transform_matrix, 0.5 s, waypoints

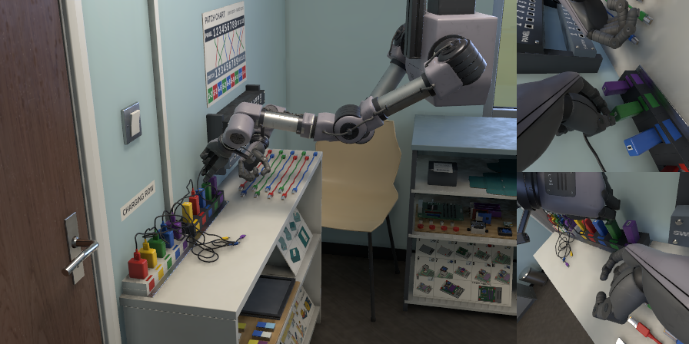R 576 -12 91, -35 79 -50, 92 19 -35, 10, tips 16 29 109, 22 64 109, 5 43 74, -11 40 66, -27 38 59. L 745 22 117, 66 5 -75, 7 99 13, 0, tips 22 -38 124, 21 -51 120, 5 -44 114, -11 -33 67, -26 -32 61. Base. Camera 672 1863 785, -5 -94 -34, -100 6 -3
right matrix: 0.181 0.917 -0.355 0.576 0.588 0.188 0.787 -0.012 0.789 -0.351 -0.505 0.091; gripper: 0.010; thumb: 0.016 0.029 0.109; index: 0.022 0.064 0.109; middle: 0.005 0.043 0.074; ring: -0.011 0.040 0.066; little: -0.027 0.038 0.059
left matrix: -0.746 0.071 0.662 0.745 0.140 0.989 0.052 0.022 -0.651 0.132 -0.748 0.117; gripper: 0.000; thumb: 0.022 -0.038 0.124; index: 0.021 -0.051 0.120; middle: 0.005 -0.044 0.114; ring: -0.011 -0.033 0.067; little: -0.026 -0.032 0.061
base: 0.000 0.000 0.000

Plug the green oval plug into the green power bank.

right matrix: 0.181 0.917 -0.355 0.575 0.588 0.188 0.787 -0.012 0.789 -0.351 -0.505 0.091; thumb: 0.016 0.029 0.108; ring: -0.011 0.040 0.065
left matrix: -0.789 0.081 0.609 0.745 0.154 0.986 0.069 0.022 -0.595 0.149 -0.790 0.111; thumb: 0.026 -0.075 0.103; index: 0.019 -0.031 0.109; middle: 0.005 -0.043 0.114; little: -0.026 -0.033 0.060
